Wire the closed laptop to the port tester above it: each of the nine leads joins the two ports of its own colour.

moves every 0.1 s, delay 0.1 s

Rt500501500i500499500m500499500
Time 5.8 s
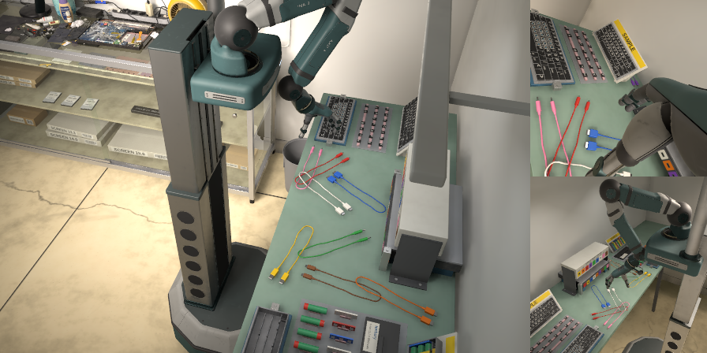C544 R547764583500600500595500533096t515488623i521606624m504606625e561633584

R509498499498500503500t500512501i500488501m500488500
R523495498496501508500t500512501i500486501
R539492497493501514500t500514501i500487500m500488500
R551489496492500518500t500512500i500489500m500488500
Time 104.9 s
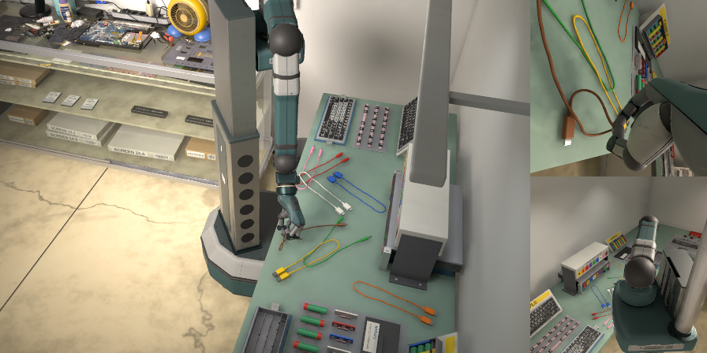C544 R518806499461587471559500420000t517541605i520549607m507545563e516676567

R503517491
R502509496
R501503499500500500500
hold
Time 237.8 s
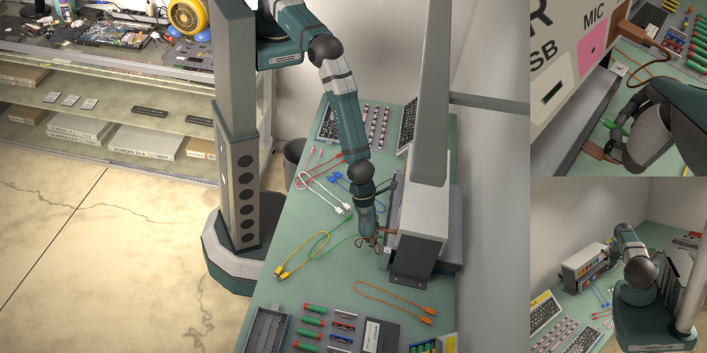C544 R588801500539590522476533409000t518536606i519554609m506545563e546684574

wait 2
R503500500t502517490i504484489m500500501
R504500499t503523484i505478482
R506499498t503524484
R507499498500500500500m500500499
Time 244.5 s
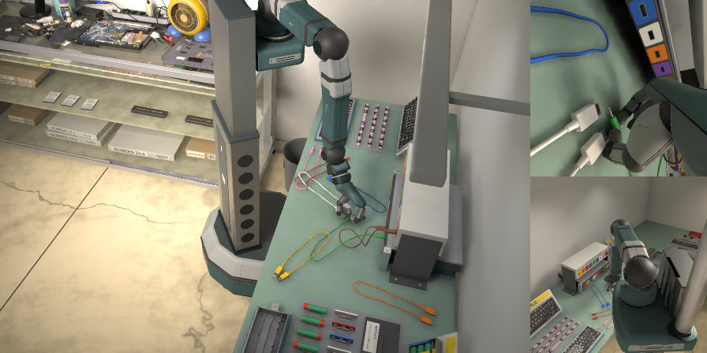C544 R571815527476590464583500444001t518534607i519556608m506543574e549679576

Rt500500499i500499499
Rt500502498i500498498m500500499
Rt501505497i501496497m500500497
Rt501504497
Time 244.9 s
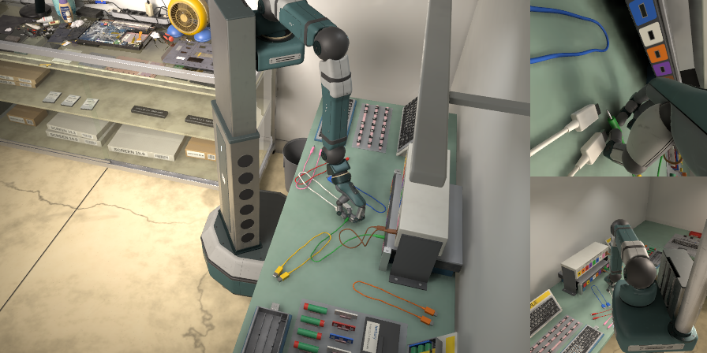C544 R571815527476590464583500444000t517534606i519555607m506544573e549679576

Rt501502498i500498499m500500497
Rt500501499i499499500m500500497
Rm500500497
R500500500m500500497
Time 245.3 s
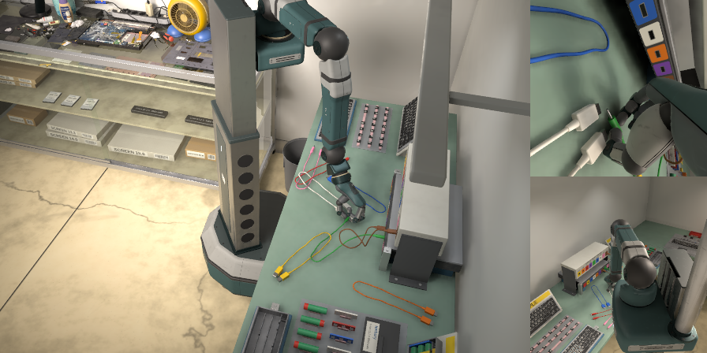C544 R571815527476590464583500444000t518535606i519556607m506544569e549679576

Rm500500497
R500500500501501499500t500503499i500497499
R501500499503504497500
R503500497506508495500
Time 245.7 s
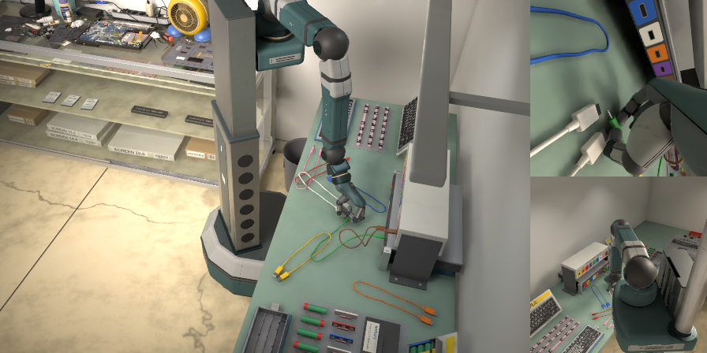C544 R571815527477591466582500443000t518535606i519556607m506544566e549679576

R504500496509513492500
R505500496511517490500
R505500497511518489500
R504500497510519488500
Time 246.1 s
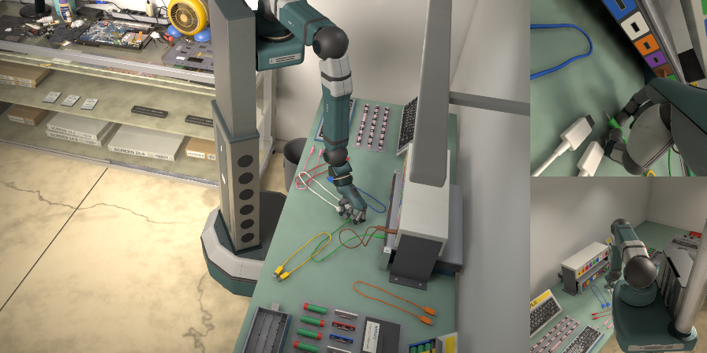C544 R573815527483597483569499428000t517535606i519555608m506544566e549678575

R503501498508519488500
R502501498507519488500
R501500498507519488500
R501500499506519487500
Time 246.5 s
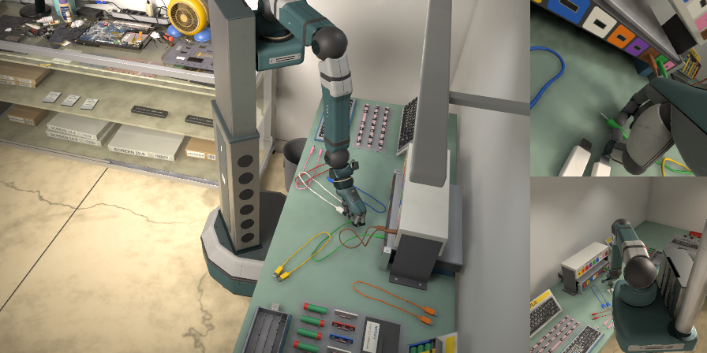C544 R575815526498600498546499411000t517535606i519555608m506544566e548679575

R501501499505519487500
R501501499504519486500
R501501499502519485500
R500501500501518485500
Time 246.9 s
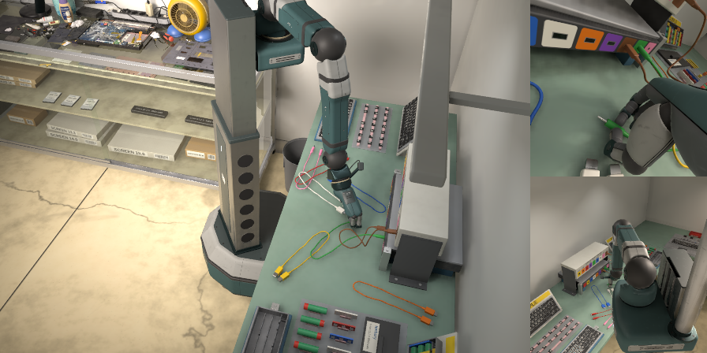C544 R576815526522598503515499401000t517535606i519555608m506544566e547680574

R500501500501517484500
R501501500500517483500t501503499i501496498m500501499
R501501500499516483500t501502499i501497498
R500501500498515483500t501503499
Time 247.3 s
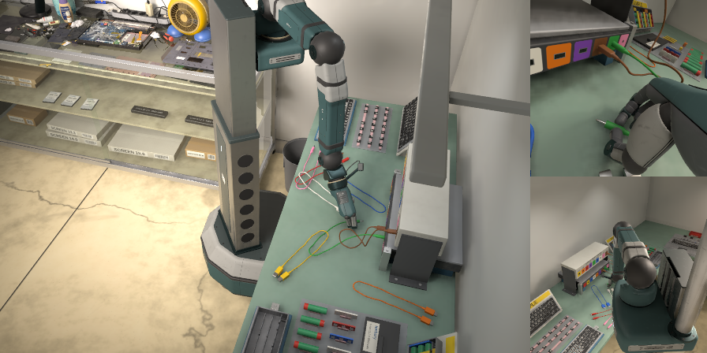C544 R578815526544590495490499401000t518535606i519555607m506544565e546684574

R500502501498513484500t501504499i501496498m500500499
R500502501498510487500t500504498
Rt500505498i500495498m500500498
R500500500499501498500t501506498i501494497
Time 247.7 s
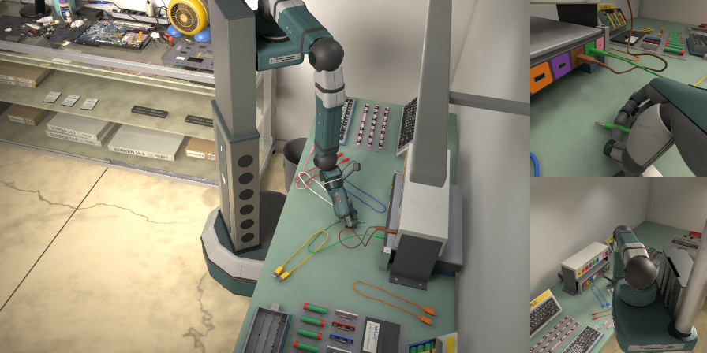C544 R578815525558580485476500403000t518535606i519555608m506545564e546688574

Ri501494497
hold
Rt500503498i500496497
R500497500i500496498
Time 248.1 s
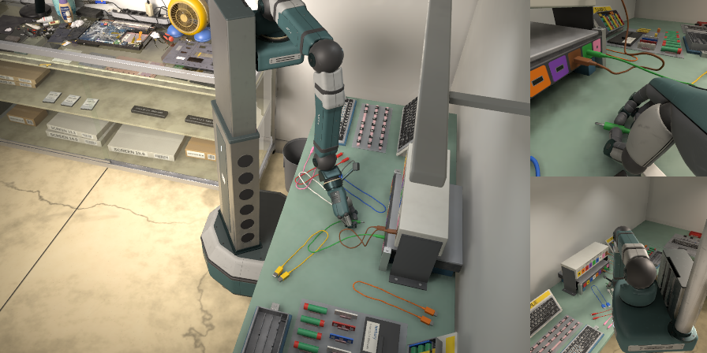C544 R578815525558580485475500403000t518535606i519555608m506545563e546688574

R500491500
R500480499
R501470500501500500500
R507459500506500501500
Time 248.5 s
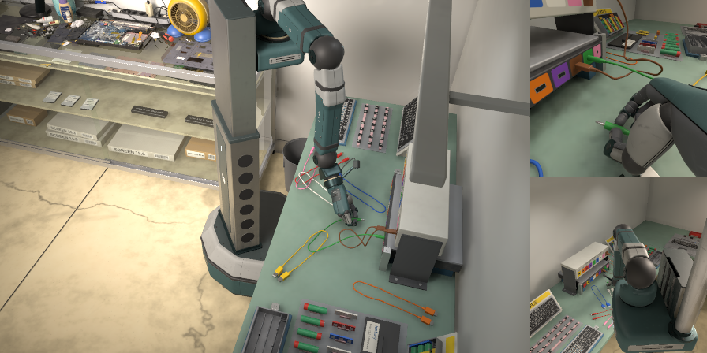C544 R578809525558580485475500403000t518535606i519555608m506545563e546680574

R513453499511499503500t501504498i501495497
R517450499515499505500
R520450499518499506500t501505498
R522450499519500506500t500506497i501494496
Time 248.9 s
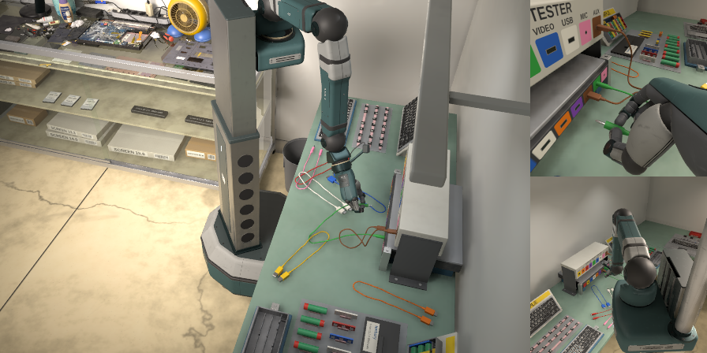C544 R584787526553585502476518405000t518535606i519555608m506545563e547656580

R523453498518500506500t500507497i501493496
R522470498515499506500t501508496i502492495
R522488497510498505500t501509496i502491495
R517503497505498502500
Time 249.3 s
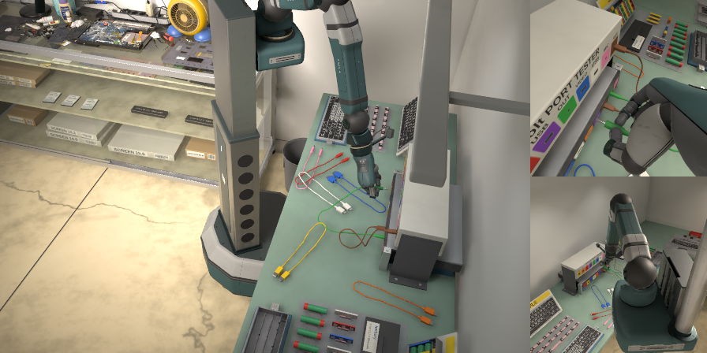C544 R592774526547586519474534410000t518535606i519555608m506545563e549647585

R511510497502499501500t500507497i500493496m500501500
R505508499t500504498i500495497
hold
hold
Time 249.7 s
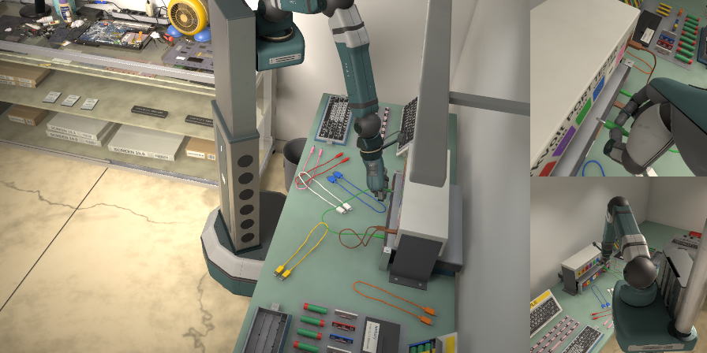C544 R596777525545586523475537410000t518535606i519554608m506545563e551650584

hold
hold
hold
R502500499501501500500
R504500498503502501500
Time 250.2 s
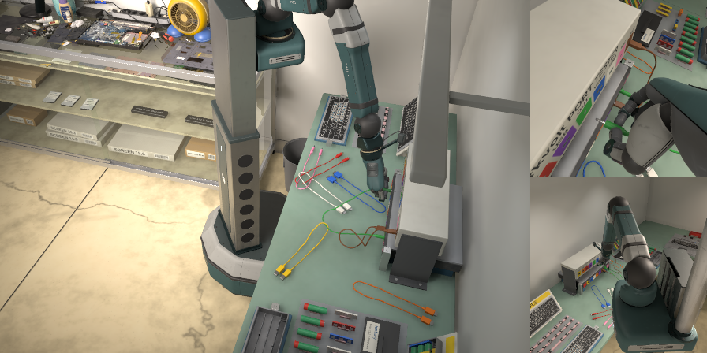C544 R596777525545586523475537411000t518535606i519554608m506545563e551650584

R507500498504502501500
R509500497504501501500
R508500498
R506500498
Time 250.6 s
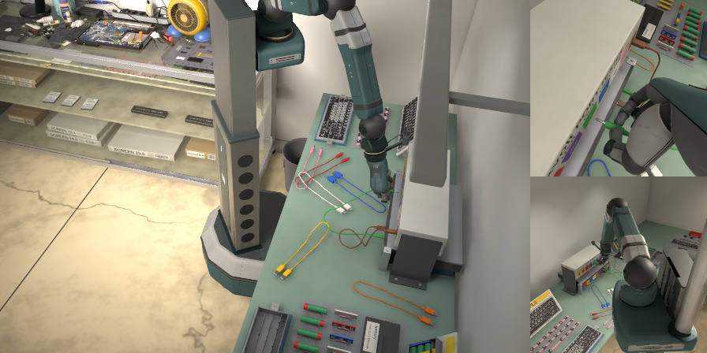C544 R599777524545586526472541413000t518535606i519554608m506545563e552652584

R505500498
R505500499
hold
hold
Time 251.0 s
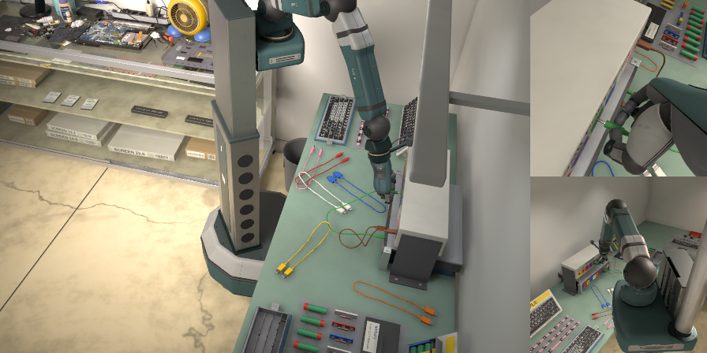C544 R601777524545585527472542413000t518535606i519555608m506545563e553653584

Rt501506498i501494496
Rt501507498i501493496
Rt501508497i501492495
Rt501509496i501491494
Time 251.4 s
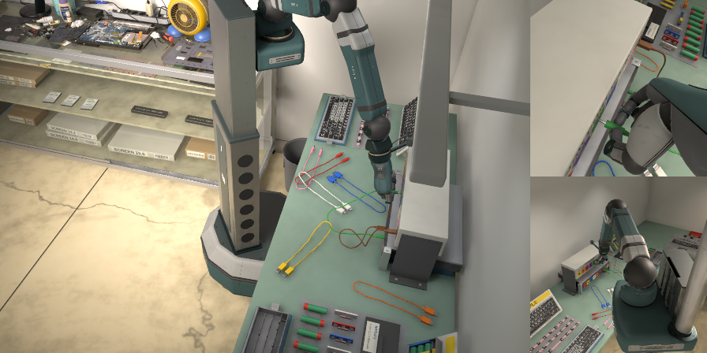C544 R601777524545585527472542413000t518535606i520555608m506545563e553653584

Rt502510495i502490493
Ri502490494
R501499499
R503499498
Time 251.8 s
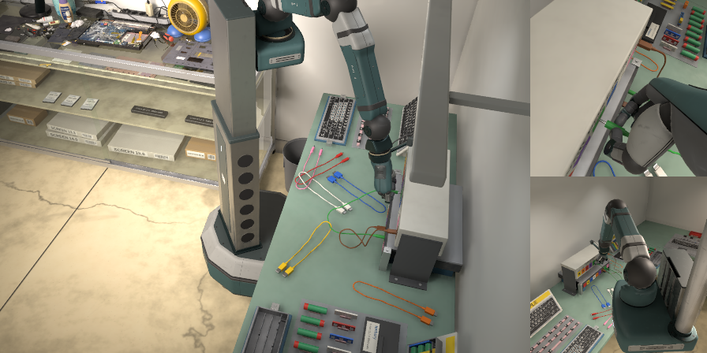C544 R601777524545585527472542413000t518536606i519554608m506545563e553653584

R505499498
R505499499500500500500
hold
hold
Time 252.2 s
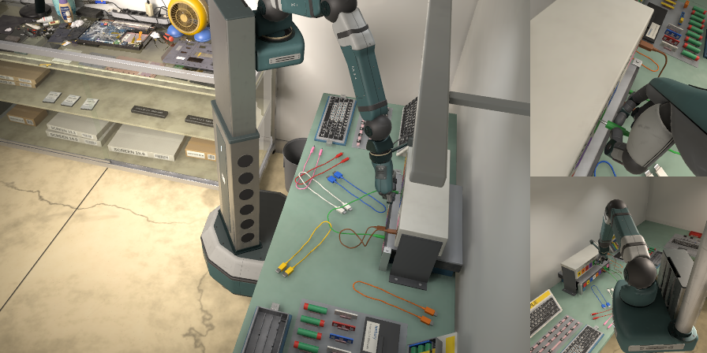C544 R602777523545585527472542414000t517536606i520555608m506545563e553654584

hold
hold
hold
hold
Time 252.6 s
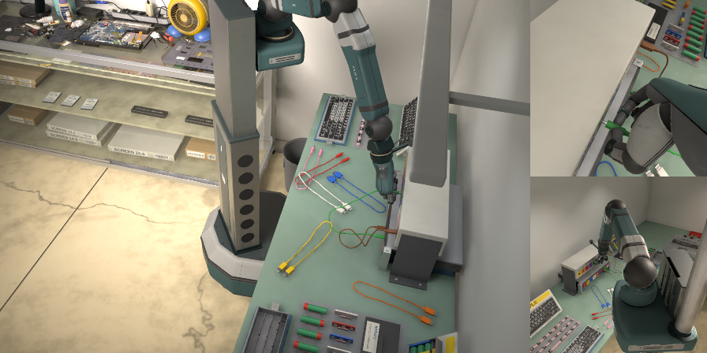C544 R602777523545585527472542413000t517536606i520555608m506545563e553654584

R502499499t503511495i502487491
R504499499t504519489i504481485m500499501
R505499498500501500500t505522486i505479482
R506499497t505523485i506478481
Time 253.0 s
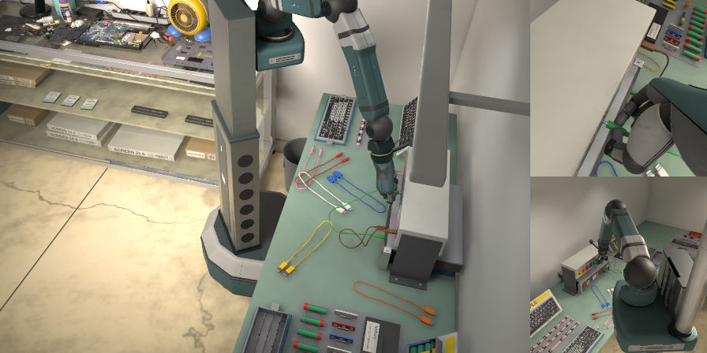C544 R603777524545585527472542414000t517536606i519554608m507545563e554654584

R507499496500500500500m500500499
R508499496
R509498496
R509498495500500500500t504523484i505478483
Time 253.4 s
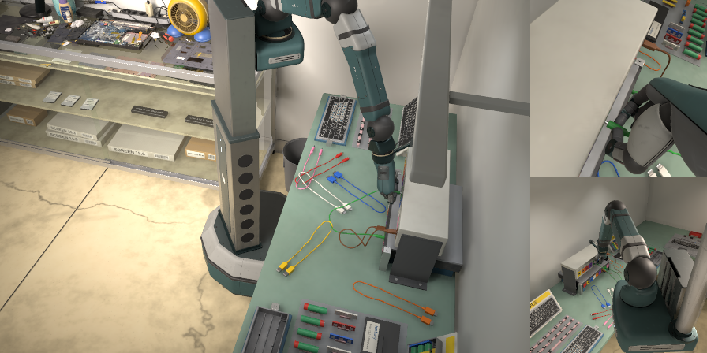C544 R603777523545585528472543414000t516537606i519555608m507545563e554655584

hold
hold
hold
hold
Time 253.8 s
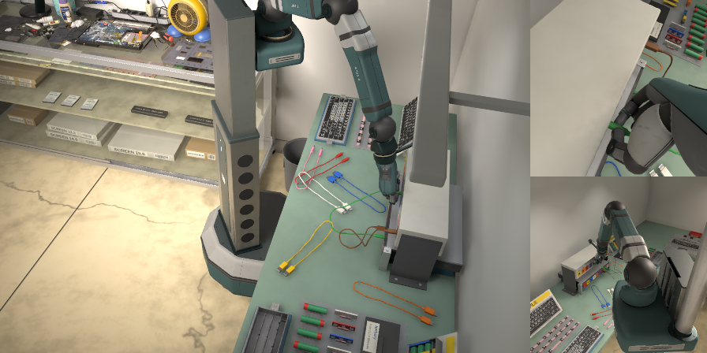C544 R604777523545585528472543414000t515537606i519555608m507545562e554656584

R504499498t504518489i504482488
R502499498t501506497i501493497
R500499499t500499500i500501500
R498499500500501500500t500497500i500503500
R496499501500501500500t500495500i499505499
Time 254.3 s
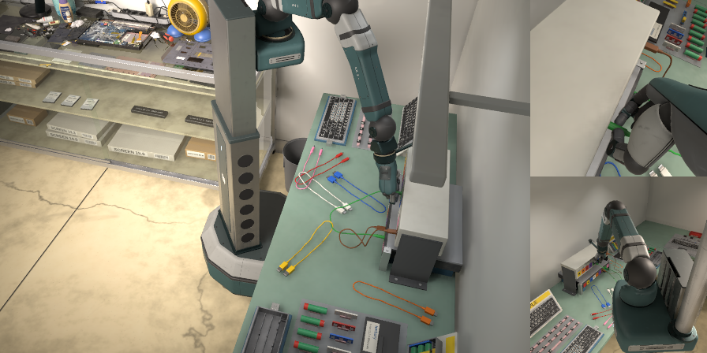C544 R604777523545585527471543414001t515535606i518557609m507545562e554655584

R493497501500501500500t501490501i499510499m500499505
R490491499500501500500t502494500i499508499m500498507
R487485497500502500500t502498500i500504500m500499509
R484478499500502500500m500500506
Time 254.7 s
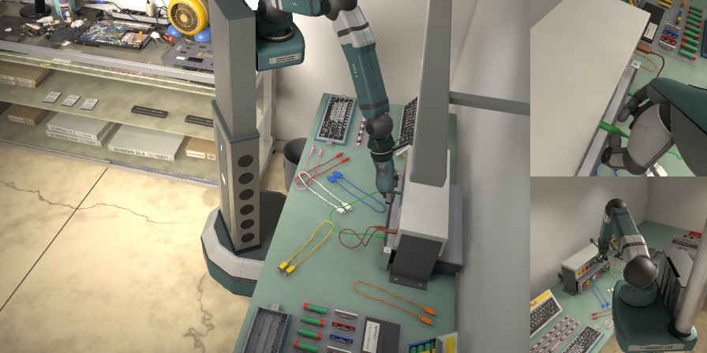C544 R600773522546585526470543415010t517528606i518565608m507543570e552651585

R481473502499502500500i500499500m500501504
R473476514495497500500
R467483527491492501500
R463494537488488502500m500500501
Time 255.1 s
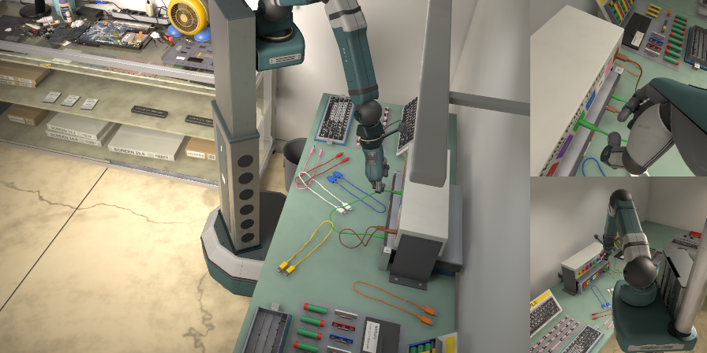C544 R589764528545587522473536411010t517529606i518565608m507544573e545638589

R461505540487488502500
R459517537489491503500
R459526531492495503500
R459532526494499502500
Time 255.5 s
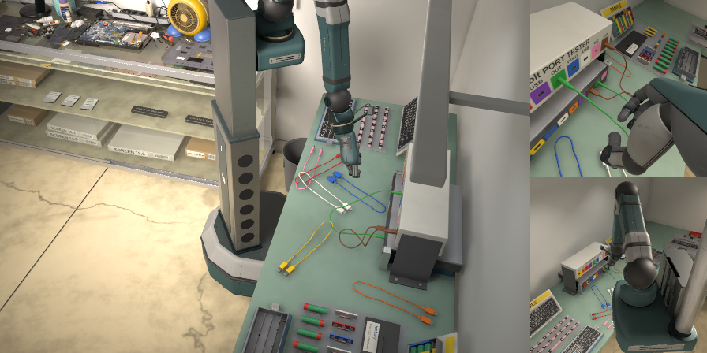C544 R569771544539591512485519403010t517529606i518565608m507543574e540634589

R459535524494501502500
R459536523495502502500
R459536523495503502500
R458536523495503502500
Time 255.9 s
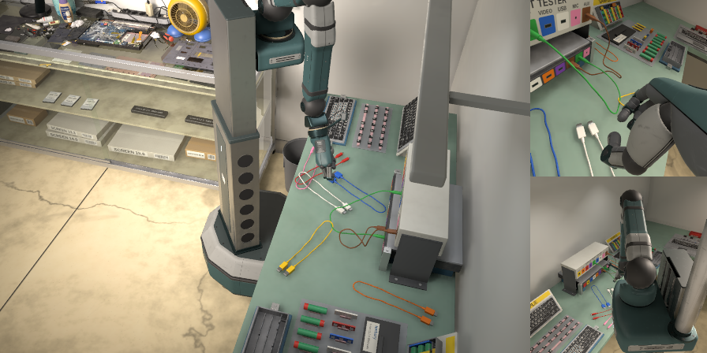C544 R554785552538593504482512402010t517529606i518565608m507543574e536646580

R458536523495504503500
R458536523495504503500
R459535523495505503500
R464530520496505503500
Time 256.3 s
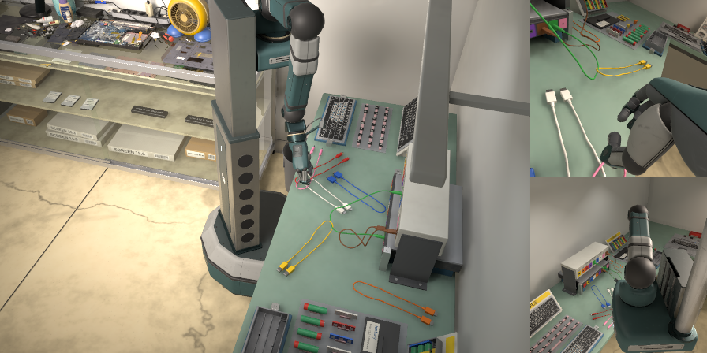C544 R537800561534594495476504403010t517529606i518565608m507543574e527666570

R472523515497504503500
R484513508
hold
hold
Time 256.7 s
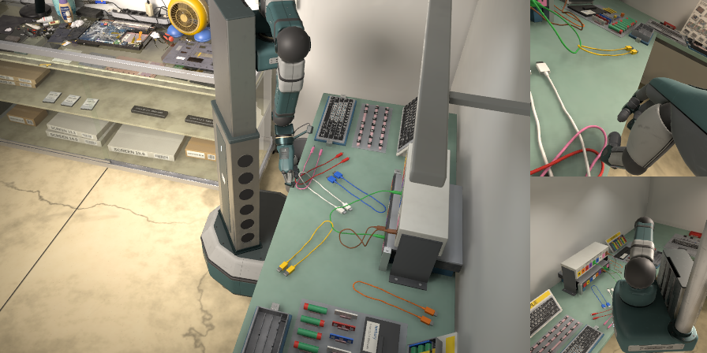C544 R529807565531595491472500404010t517529606i518565608m507543574e521675567

hold
hold
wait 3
R506507496500499500500
R511514492499497500500
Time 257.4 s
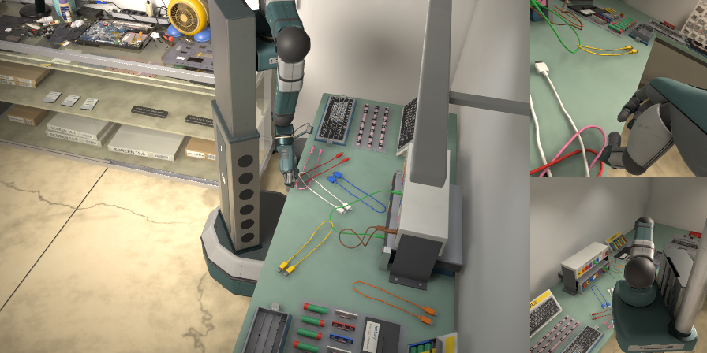C544 R530808565531595492473500404010t517529606i518565608m507543574e522676567

R511516493500497500500
R507515496500498500500
R503512498
R501509499
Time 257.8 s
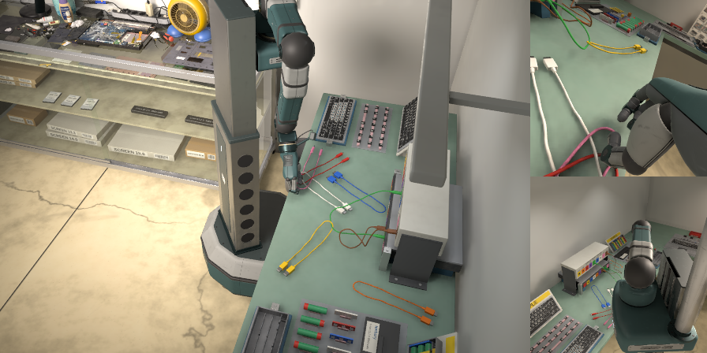C544 R533813563531595492476500403010t517529606i518565608m507543574e525681568

R500505500
hold
hold
hold
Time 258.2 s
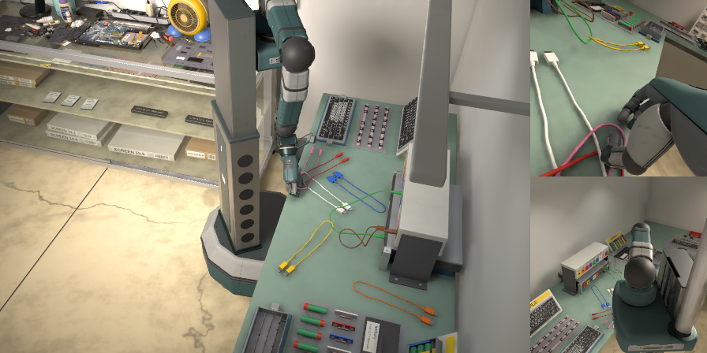C544 R533815562531595492476500403010t517529606i518565608m507543574e525683567

hold
Rt500505500i500495500
hold
Ri500495500
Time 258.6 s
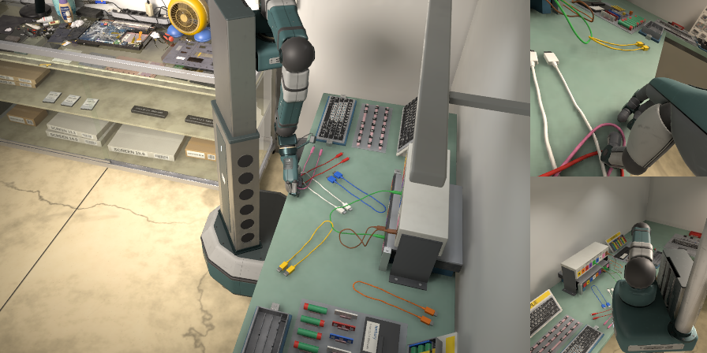C544 R533815562531595492476500403006t517531606i518562608m507543574e525683567

Ri501495500
Rt500501500i500495500
Rt500502500i500495500
Rt501503500i501495500
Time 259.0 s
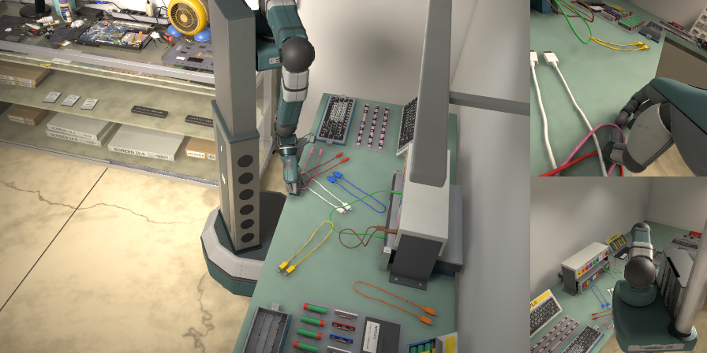C544 R533815562531595492476500403000t517534606i518556608m507543574e525683567

Rt500503500i501495499
Rt500503500i501495499
Rt500504500i501495499
Rt500505499i500495498
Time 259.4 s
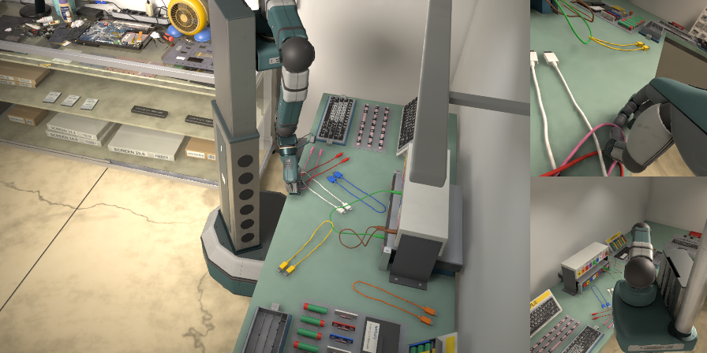C544 R533815562531595492476500403000t517537607i519552608m507543574e525683567

Rt500500499i500499499
Rt501508495i502492494m500500499
Rt502513492i503488491m500500497
hold
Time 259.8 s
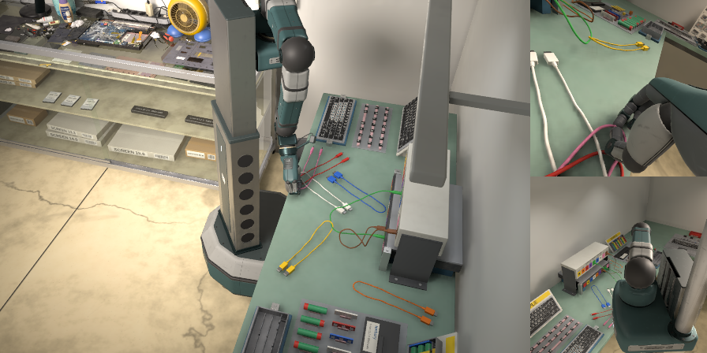C544 R533815562531595492476500403000t518538606i519551608m507543573e525683567

Rm500500497
Rt501511494i502490494m500500497
Rt501512493i502489493m500500497
Rm500500497
Rt502513492i503488492m500500497
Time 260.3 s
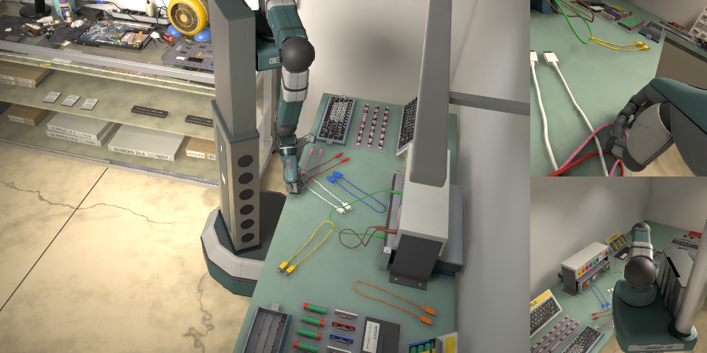C544 R533815562531595492476500403000t518540606i520549607m507544568e525683567

Rt502514492m500500497
Ri503487491m500500497
R500498497t502515491m500500497
R499497493500500501500i503486490m500501498
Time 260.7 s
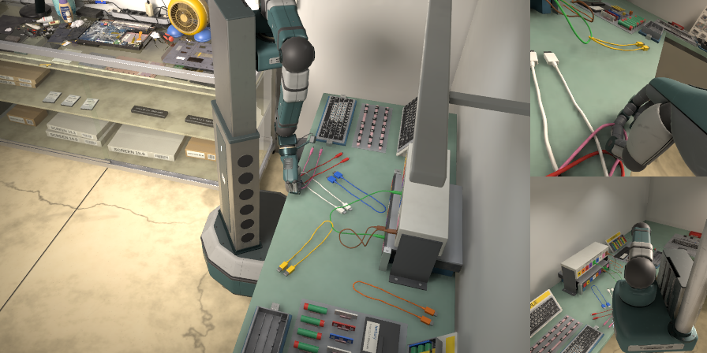C544 R533815562531595492476500403000t518540606i520549607m507544564e525682567

R498497489t502516490
R497497485501499502500
R497497481501499503500t502517489i503485489
R497497477500499503500
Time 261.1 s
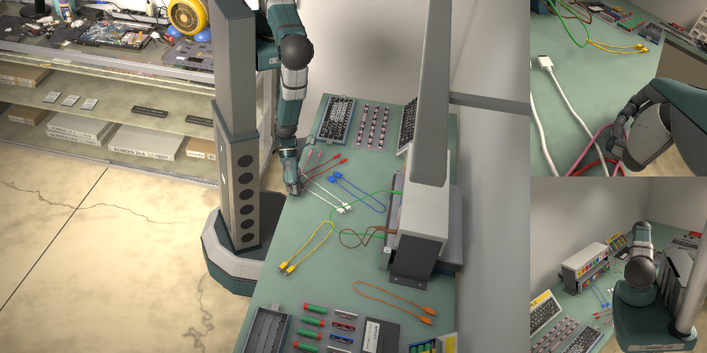C544 R532814557529595493477500403000t518540606i520549607m507545563e523679567

R496498476500499503500t502518489i503484488
R496498475501499503500i504484488
R496498475501499503500t503518488
R496499475501499503500t503519488i504483487
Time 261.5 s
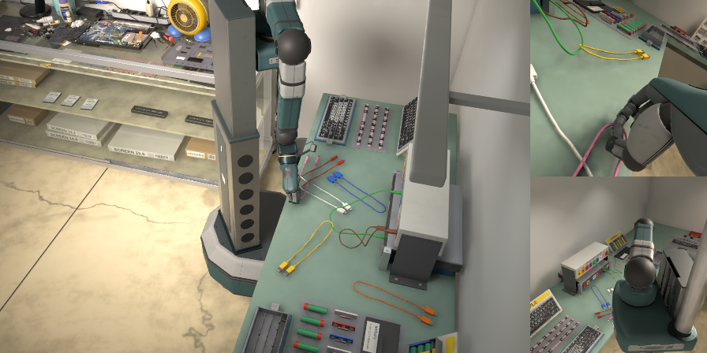C544 R531813546526596494478500402000t518540606i520549607m507545563e521675567

R496499475500499502500t503519487
R497499475500498502500t503520487i504482486
R497499476500498503500t503520486
R496499476500498503500i504482485
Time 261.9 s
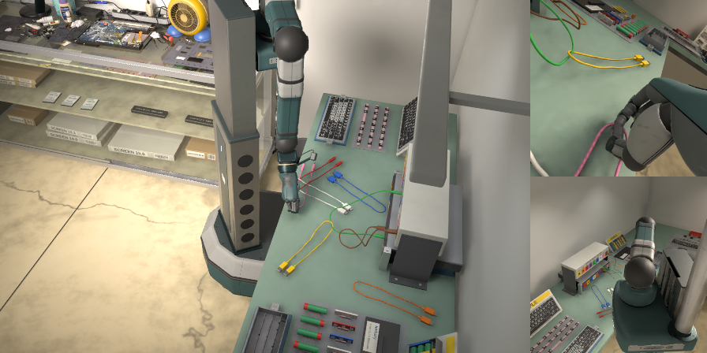C544 R530813536523597496481500402000t518540606i520549607m507545563e519674567

R497500479t503521486
R498500484501499501500t503521485i504481484
R498500492i505481484
R499499497t504521484i505480483
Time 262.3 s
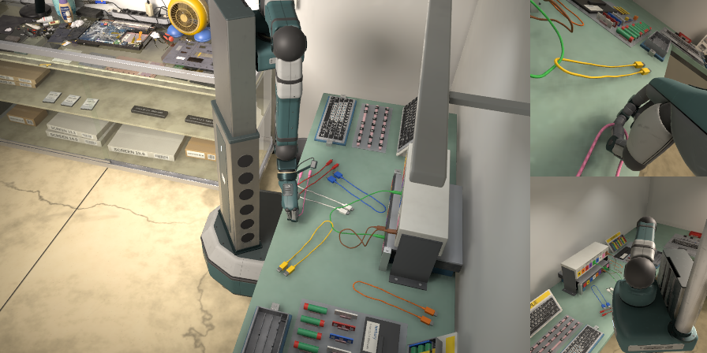C544 R529813528520598497483500402000t518541606i520549607m507545563e519674567

Rt504522484
hold
hold
hold
hold
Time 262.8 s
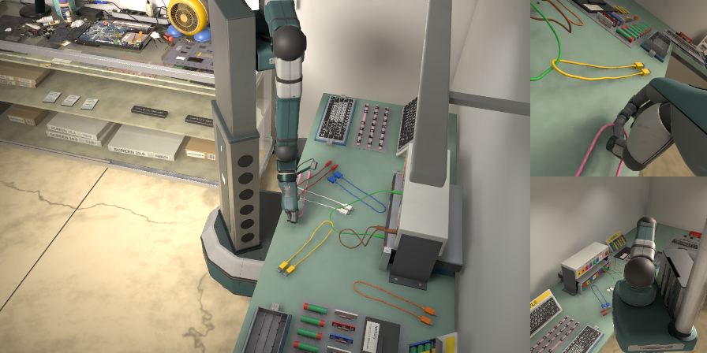C544 R528813528520598497482500402000t518541606i520549607m507545563e519674567

R500501501
hold
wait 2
R502492502
R504485505500499500500
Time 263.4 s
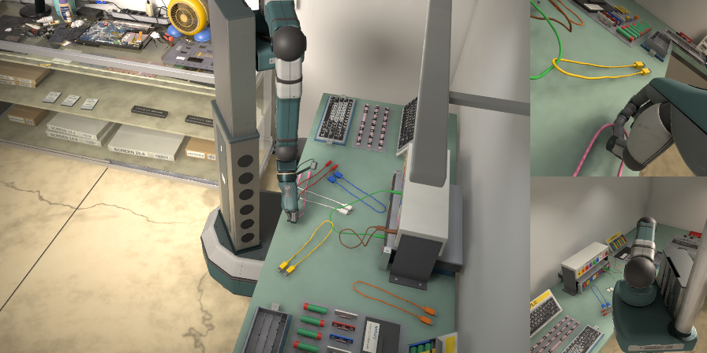C544 R529812528520598497483500402000t518541606i520549607m507545563e519673567

R506478507500498500500
R507474509500498500500
R507472508500498500500
R507472507500498500500
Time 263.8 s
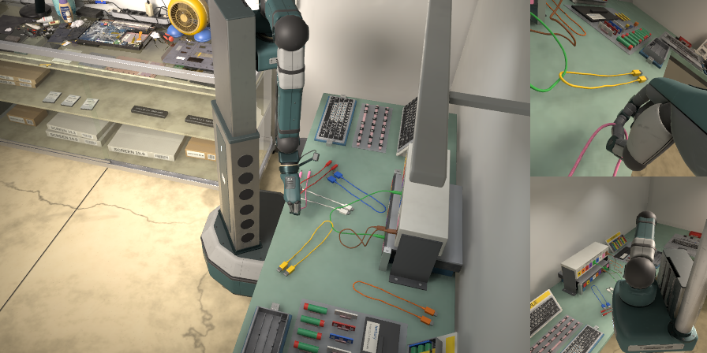C544 R531803531520598497485500401000t518541606i520549607m507545563e520663570

R507471507500498500500
R507471507500498500500
R507471506500498500500
R507471505500498500500
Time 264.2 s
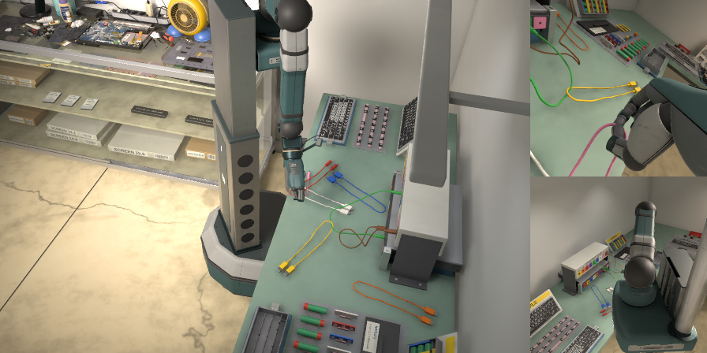C544 R533791534520598497488500401000t518541606i520549607m507545563e522651574

R507471503
R506472502501499500500
R505473499500499500500
R504475496500499500500
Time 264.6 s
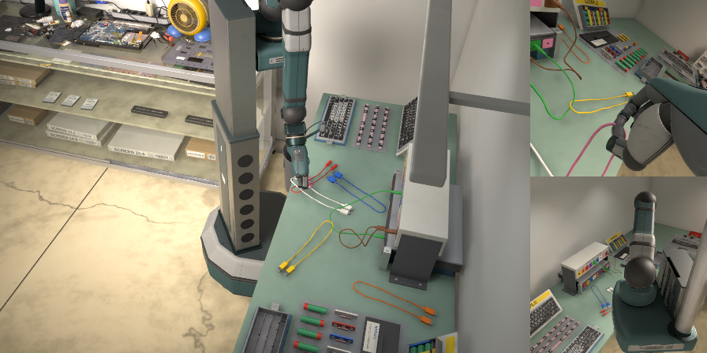C544 R536778535520598498490500401000t517541606i520549607m507545563e522639580

R502476492
R501478489
R499483485500500501500
R498487483
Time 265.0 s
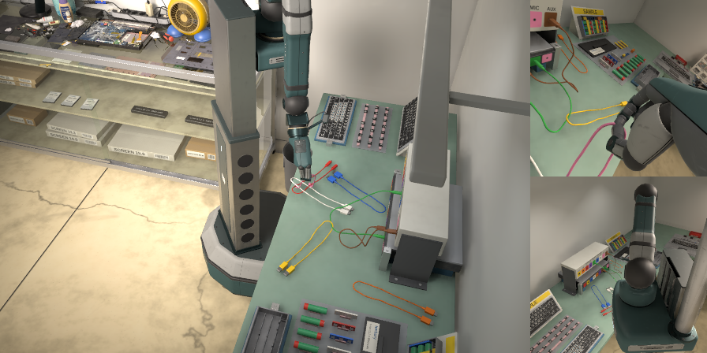C544 R536768531520598498490500400000t517541605i520549607m507545563e522632585

R497491481
R496493481501500501500
R497495483
R498496486500500501500
